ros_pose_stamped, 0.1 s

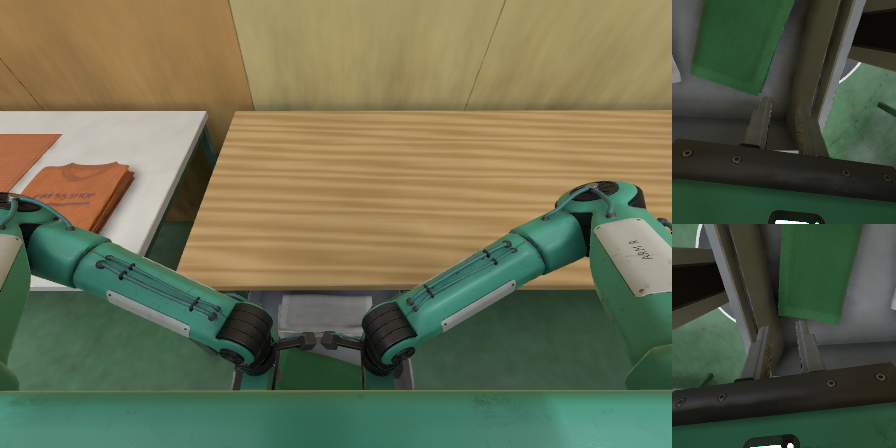R 237 -62 813, -21 11 -97, 98 -1 -21, 25. L 238 125 811, -21 -9 -97, -98 0 21, 25. Base. Head 0 52. Camera 130 0 1486, 61 0 -79, 0 -100 0
right_pose: {position: {x: 0.2370, y: -0.0620, z: 0.8131}, orientation: {x: -0.710, y: -0.694, z: 0.037, w: 0.112}}
right_gripper: {position: 0.0254}
left_pose: {position: {x: 0.2380, y: 0.1247, z: 0.8109}, orientation: {x: 0.705, y: -0.700, z: -0.042, w: 0.107}}
left_gripper: {position: 0.0254}
base: {forward: 0.0000, left: 0.0000, turn_left: 0.000}
head: {pan: -0.001, tilt: 0.907}

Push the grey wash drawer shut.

right_pose: {position: {x: 0.2298, y: -0.0589, z: 0.8115}, orientation: {x: -0.710, y: -0.695, z: 0.032, w: 0.106}}
right_gripper: {position: 0.0004}
left_pose: {position: {x: 0.2409, y: 0.1279, z: 0.8163}, orientation: {x: 0.705, y: -0.700, z: -0.036, w: 0.107}}
base: {forward: -0.0001, left: 0.0000, turn_left: 0.000}
head: {pan: -0.003, tilt: 0.907}
